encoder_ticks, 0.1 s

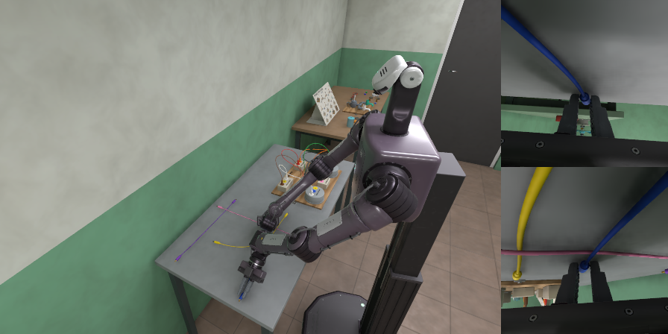R joints 37 6 -75 38 -20 -86 -28, 510 -220 15, 19 -77 -61, 97 24 0, 14. L joints 43 6 -85 36 -45 -77 -5, 515 237 16, 27 75 -61, -94 34 0, 14. Torso joints 909. Base. Camera 259 852 1095, 25 -79 -56, -96 -27 -4
2473,2112,1194,2484,1821,1074,1733,14,2537,2119,1083,2463,1536,1171,1994,14,909,0,0,2048

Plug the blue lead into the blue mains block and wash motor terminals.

2472,2114,1195,2485,1821,1078,1734,14,2538,2118,1083,2461,1537,1172,1992,14,909,0,0,2048
